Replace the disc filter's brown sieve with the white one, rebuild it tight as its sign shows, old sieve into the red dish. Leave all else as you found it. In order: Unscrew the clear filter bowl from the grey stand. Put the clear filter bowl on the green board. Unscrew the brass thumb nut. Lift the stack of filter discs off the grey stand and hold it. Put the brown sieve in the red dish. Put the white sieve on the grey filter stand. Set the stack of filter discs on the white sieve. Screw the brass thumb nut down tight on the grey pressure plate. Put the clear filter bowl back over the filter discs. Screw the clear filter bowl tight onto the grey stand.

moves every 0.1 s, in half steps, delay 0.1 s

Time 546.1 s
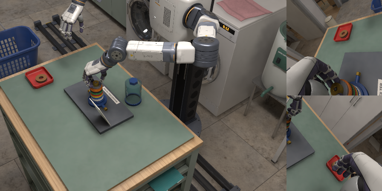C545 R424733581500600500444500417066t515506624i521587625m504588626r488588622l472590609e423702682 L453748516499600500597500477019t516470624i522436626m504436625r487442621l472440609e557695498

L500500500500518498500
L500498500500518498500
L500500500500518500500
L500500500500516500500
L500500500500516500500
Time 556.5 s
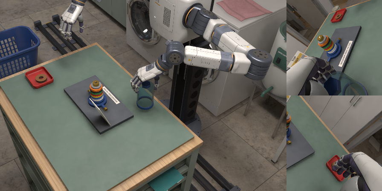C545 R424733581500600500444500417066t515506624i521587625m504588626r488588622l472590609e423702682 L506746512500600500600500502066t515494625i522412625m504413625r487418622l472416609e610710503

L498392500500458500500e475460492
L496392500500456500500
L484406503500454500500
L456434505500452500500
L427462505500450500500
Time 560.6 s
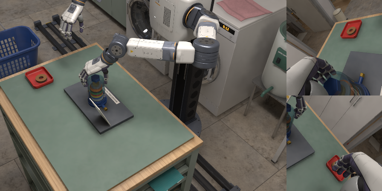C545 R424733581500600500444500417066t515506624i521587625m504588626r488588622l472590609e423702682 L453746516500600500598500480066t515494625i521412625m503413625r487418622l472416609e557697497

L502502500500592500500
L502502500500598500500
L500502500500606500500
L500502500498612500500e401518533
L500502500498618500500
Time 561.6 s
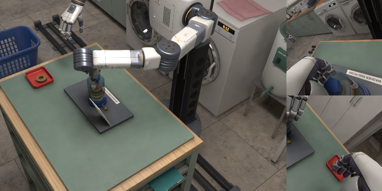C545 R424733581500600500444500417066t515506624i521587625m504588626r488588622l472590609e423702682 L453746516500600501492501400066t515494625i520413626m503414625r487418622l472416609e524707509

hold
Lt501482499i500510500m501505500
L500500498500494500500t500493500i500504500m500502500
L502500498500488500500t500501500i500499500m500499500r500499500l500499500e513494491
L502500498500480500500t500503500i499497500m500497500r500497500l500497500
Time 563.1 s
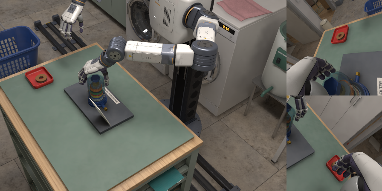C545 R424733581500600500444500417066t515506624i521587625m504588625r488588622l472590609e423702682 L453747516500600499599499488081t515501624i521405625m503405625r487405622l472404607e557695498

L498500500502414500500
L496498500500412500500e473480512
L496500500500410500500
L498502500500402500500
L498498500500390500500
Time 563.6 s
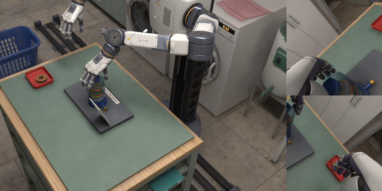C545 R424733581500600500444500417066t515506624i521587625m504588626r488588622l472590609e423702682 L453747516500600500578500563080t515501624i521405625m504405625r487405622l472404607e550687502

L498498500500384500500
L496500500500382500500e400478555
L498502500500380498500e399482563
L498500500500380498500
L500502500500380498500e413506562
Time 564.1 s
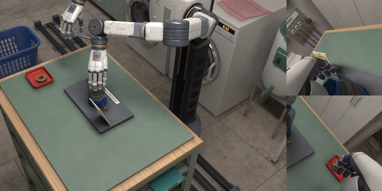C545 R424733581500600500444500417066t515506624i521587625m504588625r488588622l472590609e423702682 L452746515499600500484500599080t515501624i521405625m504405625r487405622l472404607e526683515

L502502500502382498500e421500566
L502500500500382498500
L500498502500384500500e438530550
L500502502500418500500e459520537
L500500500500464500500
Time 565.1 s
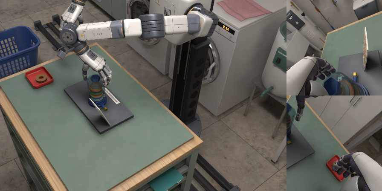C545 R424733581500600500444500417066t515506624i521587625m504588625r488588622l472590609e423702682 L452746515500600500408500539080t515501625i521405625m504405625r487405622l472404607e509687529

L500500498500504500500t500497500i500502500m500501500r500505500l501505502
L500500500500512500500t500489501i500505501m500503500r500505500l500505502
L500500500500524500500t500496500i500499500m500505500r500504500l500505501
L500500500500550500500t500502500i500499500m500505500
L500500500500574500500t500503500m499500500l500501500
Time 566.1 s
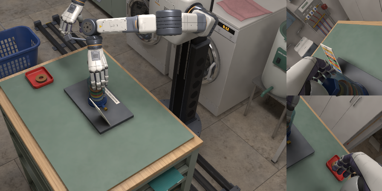C545 R424733581500600500444500417066t515506624i521587625m504588626r488588622l472590609e423702682 L452747516500600500502500600066t517492625i521411626m503411625r487414622l472412609e529676517

L502500498500622500500e601506439
L502500498502622500500t499477497
L502500498502616500500m500509499e594532447
L502500496500604502500
L500500496500592502500
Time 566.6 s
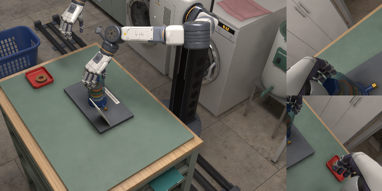C545 R424733581500600500444500417066t515506624i521587625m504588626r488588622l472590609e423702682 L453747516500600499588500548066t517492625i522412626m504411625r487417622l472415609e552682503

L500500496502584500500
L500500496502582500500
L498500496502582500500e505562480
L498500494502582500500e491572483
L498500494502586498500
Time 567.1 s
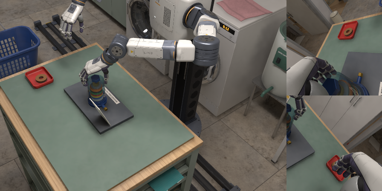C545 R424733581500600500444500417066t515506624i521587625m504588626r488588622l472590609e423702682 L453747516500600499597500474066t517493625i522412626m504412625r487417622l472415609e557696498

L498500496502590498500
L496500496502600498500
L496500496502610498500t497477497m501508499
L496500496502620498500e389520542
L496500498500624498500
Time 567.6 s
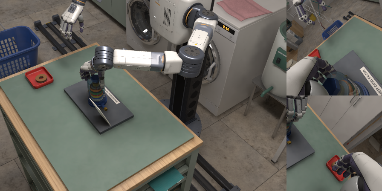C545 R424733581500600500444500417066t515506624i521587625m504588626r488588622l472590609e423702682 L453747515499600499537500407066t518492625i522412626m504411625r487417622l472415609e539706501

L496500500500600498500
L498500500502554498500
L498498502
L498498502500502498500
hold
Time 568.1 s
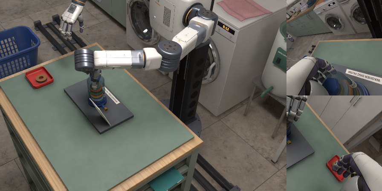C545 R424733581500600500444500417066t515506624i521587625m504588626r488588622l472590609e423702682 L453747515499600500492500400066t517492625i522411626m504411625r487417622l472415609e525707509

hold
L498498502500494498500t498488499i499507500m500505500
L498498502500486498500t500499500i500501500m500501500e510490495
L498500502500476498500t500502500i500498500m500498500r500498500l500498500
L498500502500464500500t500503500i500496500m500496500r500495500l500496500
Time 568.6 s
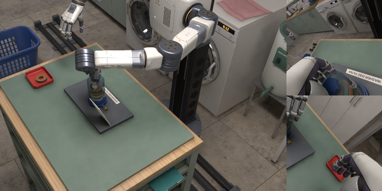C545 R424733581500600500444500417066t515506624i521587625m504588626r488588622l472590609e423702682 L453747515500600500500500400069t518494625i523410626m505410625r487416622l472414609e527706508

L498500502500432500500t499508500i499493500m500493500r500488500l500490497
L500500500500402500500t498508500m500496500
L504498500500388500500t498506500i499499500l500495498e607486456
L504498500502386500500t499501500l500498499
L500498502502394502500l500499500e580462482
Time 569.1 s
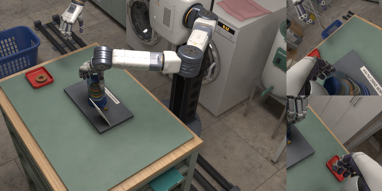C545 R424733581500600500444500417066t515506624i521587625m504588626r488588622l472590609e423702682 L453747515501600499573499431083t516503624i521405626m505405625r487405622l472405607e549704498

L498500504502404502500t500498500e557450494
L498500502502412502500m499501500
L498500502502416500500e519444509
L500500500500418500500t499500500
L498500500500418500500
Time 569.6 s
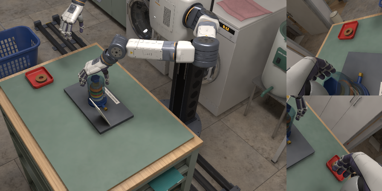C545 R424733581500600500444500417066t515506624i521587625m504588626r488588622l472590609e423702682 L453747516500600500600500504080t516501625i521406626m504405625r487405622l472404607e557690499

L498500502500414500500e475476512
L498500500500410500500
L496500500500400500500
L496500500500390500500e419468540
L496500500500384500500
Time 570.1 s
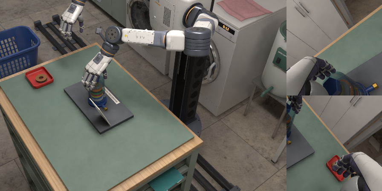C545 R424733581500600500444500417066t515506624i521587625m504588626r488588622l472590609e423702682 L452747516500600500563500578080t515501625i521406626m504406625r487405622l472404607e545683505

L498498500500382500500e404480555
L500500500500382498500
L500500498500382498500
L500504500500382498500e414518556
L500504500502380498500e420518558
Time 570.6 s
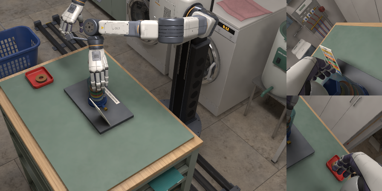C545 R424733581500600500444500417066t515506624i521587625m504588626r488588622l472590609e423702682 L452747515499600500463500593080t515501625i521406626m504406625r487405622l472404607e522683518

L500500500502382498500
L500500500500384498500e440530552
L502502500500416500500e459516539
L500498500500462500500
L502498500500492500500
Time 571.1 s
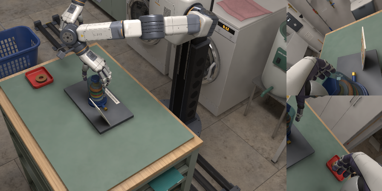C545 R424733581500600500444500417066t515506624i521587625m504588626r488588622l472590609e423702682 L452747515500600500407500538080t515501625i521406626m504406625r487405622l472404607e509688529

hold
Lt500498500i500501500m500502500r500501500
L498500500500502500500t500492500i500506500m500506500r500506500l500507503
L498502500500504500500t500493501i500502500m500502500l500505502
L500502500500512500500t500496500i500503500m500505500l500503501
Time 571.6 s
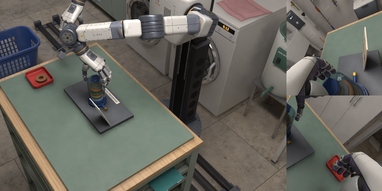C545 R424733581500600500444500417066t515506624i521587625m504588626r488588622l472590609e423702682 L452747515500600500408500539071t515495625i521410626m504409625r487409622l472409609e509688529

L502500500500520500500t500497500i500504500m500505500r500504500l501504501
L502500500500540500500t500503500i500503500r500504500l500503500
L500500500500566500500t499501500i500499500m501500500r500504500e531466482
L498498502500592500500t500490500i500502500m501501500
L498500502500610500500t500481499i500508500m501504499
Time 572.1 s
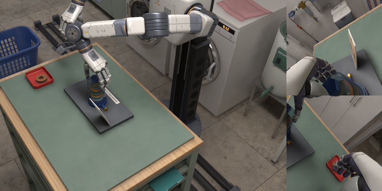C545 R424733581500600500444500417066t515506624i521587625m504588626r488588622l472590609e423702682 L452747515500600500435500576070t516496625i521410626m504411625r487415622l473416611e515682525

L500500502500622500500t501476498i499512500m500507499e578462454
L502500500500622500500t501479498m500508499
L502500500500622500500t501478498i499514500m500510499r500502500l499499498e596484443
L502500500502622500500
L502500498500622500500e601516441
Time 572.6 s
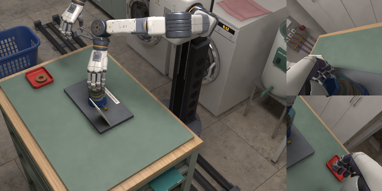C545 R424733581500600500444500417066t515506624i521587625m504588625r488588622l472590609e423702682 L452747516500600500539500592066t516493625i521411626m503411625r488416622l473416610e538677511

L502500498500618500500t500478498
L502500498500606500500
L502500498502596500500e561540466
L500500498502588500500
L500500498502584500500
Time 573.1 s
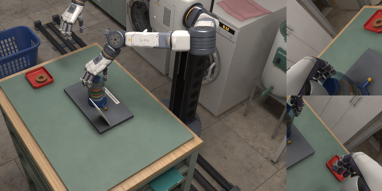C545 R424733581500600500444500417066t515506624i521587625m504588626r488588622l472590609e423702682 L453747516500600499597500523066t516493625i521412626m503412625r488417622l472416609e556685501

L500500498502582500500t498478497m501509499
L500500496502582500500e497574480
L500500496500586500500
L500500496500590500500
L500500496500596498500
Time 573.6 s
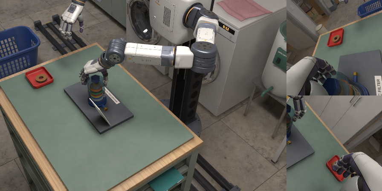C545 R424733581500600500444500417066t515506624i521587625m504588626r488588622l472590609e423702682 L453747516500600499586500449066t516493624i521412626m504412625r488417622l472415609e554701497

L498500496500606498500
L498500496500618498500e395522536
L498500498500624498500
L498500498500614498500
L498498500500572498500
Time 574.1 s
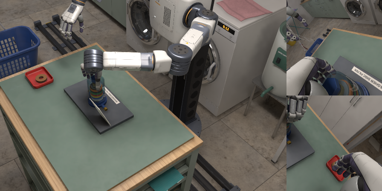C545 R424733581500600500444500417066t515506624i521587625m504588626r488588622l472590609e423702682 L453747515499600501504501400066t516493624i521411626m504411625r488417622l472415609e529707506

hold
Lt497478498i500513499m501509499
hold
Lt498485499i500509500m501507499
L498498502498494498500t500496500i499503500m500502500
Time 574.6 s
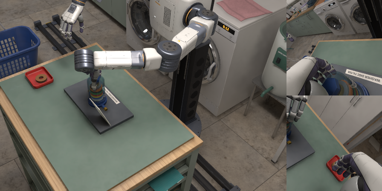C545 R424733581500600500444500417066t515506624i521587625m504588625r488588622l472590609e423702682 L453747515500600501492500400067t515493624i522411625m504411625r488417622l472415609e525707509

L498498500498486500500t501501500i499498500m499499500r500499500l500499500e511490493
L500498500500478500500t501503500i499496500m499497500r500496500l500497500
L500498500500462500500t500506500i499494501m499495500r500493500l500494500
L500500502500430498500t500508500i500493500m500493500r500490500l500489498
L502502500500400500500i500498500m500497500e598492451
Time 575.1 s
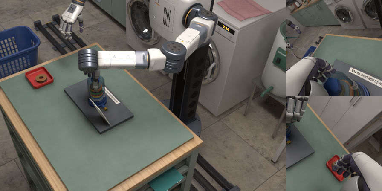C545 R424733581500600500444500417066t515506624i521587625m504588626r488588622l472590609e423702682 L452747515500600500523499403079t516500624i521404626m503406625r487410622l472408608e533707504

L504500500500388500500t499502500i500501500
L502500502500388502500i500502500
L500500504502396502500l500499499e578468482
L498500504502406502500t500499500e557450494
L498500502500412502500
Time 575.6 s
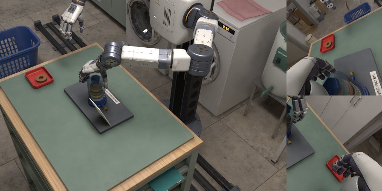C545 R424733581500600500444500417066t515506624i521587625m504588626r488588622l472590609e423702682 L453747516500600500592500462081t515502624i521405626m503405625r487406622l473407608e555699497

L500500502500418500500e519444509
L500498500502420500500
L498500500502416500500
L498502502500412500500e473474514
L498500502500408500500
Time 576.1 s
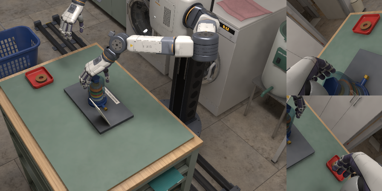C545 R424733581500600500444500417066t515506624i521587625m504588626r488588622l472590609e423702682 L453747516500600500596500527081t515501624i521405626m503405625r487406622l473408608e556688500

L496500500500400500500
L496500498500390500500
L496500500500384500500e406472549
L498500500500380498500
L498498500500380498500
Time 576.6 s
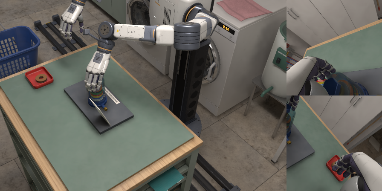C545 R424733581500600500444500417066t515506624i521587625m504588626r488588622l472590609e423702682 L452747515499600500524500597081t515501624i521405626m503405625r487406622l473408608e535681510

L500500500500382498500e408508557
L500502500500382498500e413512560
L502502500502382498500e422520556
L502502500502382498500
L500500500500386498500e440532550
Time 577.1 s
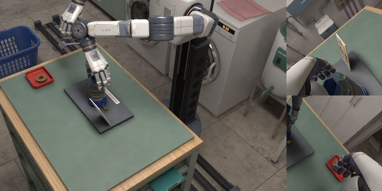C545 R424733581500600500444500417066t515506624i521587625m504588626r488588622l472590609e423702682 L452747515499600500426500568081t515501624i521405626m503405625r487406622l473408608e514686524

L500502500500422500500e461514537
L500498500500466500500
L502498500
hold
Lt500496500i500502500m501504500r500502499l499504501
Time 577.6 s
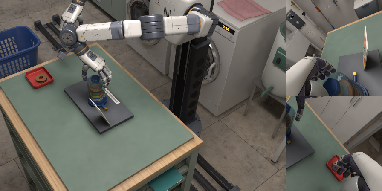C545 R424733581500600500444500417066t515506624i521587625m504588625r488588622l472590609e423702682 L452747515500600500407500538081t515501624i521405626m503405625r487406622l473408608e509688529

L498502500500504500500t500495500i500503500m501502500r500504499l499503501
L500502500500506500500t500492501i500503500m500502500r500505500l499500500
L500500500500512500500t500495500i500504500m500505500r500506500l500500499
L500498500500520500500t500496500i500504500r500506500
L500500500500542500500t500502500i500504500m500505500
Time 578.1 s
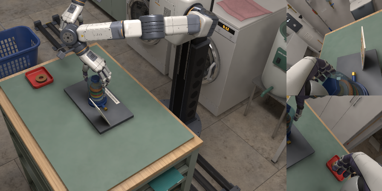C545 R424733581500600500444500417066t515506624i521587625m504588626r488588622l472590609e423702682 L452747515500600500411500546070t516495625i521410626m504410625r488413621l474415610e510687528

L500500500500568500500t499495500i500502500m500501500r500501500l499497499e534464480
L500500502500596500500t500484500i500506501m500503500
L500500502500612500500t501475498i500510500m500505499
L500500502500620500500e578464454
L502500500500622500500t500477497i500513499m501508499r500501500l499497499
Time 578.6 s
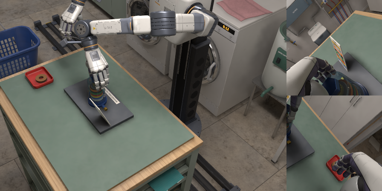C545 R424733581500600500444500417066t515506624i521587625m504588625r488588622l472590609e423702682 L452747516500600500476500597067t516492625i521410626m503410625r488414621l473416611e523678520

L502500498500622500500l499498499e596486443
L502500498502624500500l499498499
L502500498502622502500i499512500r500501500l499497498e603518441
L502500498500618502500
L500498498500608502500
